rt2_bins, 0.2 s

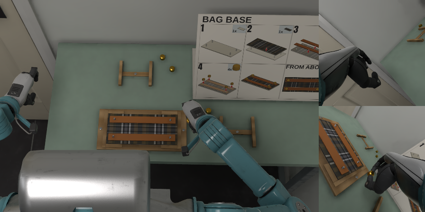R 434 -197 51, 11 1 -99, 92 38 11, 4, tips 18 32 107, 18 59 109, 6 43 64. L 504 274 119, 41 -7 -91, -89 16 -42, 19, tips 17 -23 106, 17 -70 108, 6 -43 74. Base. Camera -52 -124 1310, 39 2 -92, 3 -100 -1

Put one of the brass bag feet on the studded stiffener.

0 134 148 125 127 138 150 255 128 128 128 128 128 128 128 129 128 128 128 128 128 128 128 205 128 128 128 128 128 128 128 128 128 128 128 128
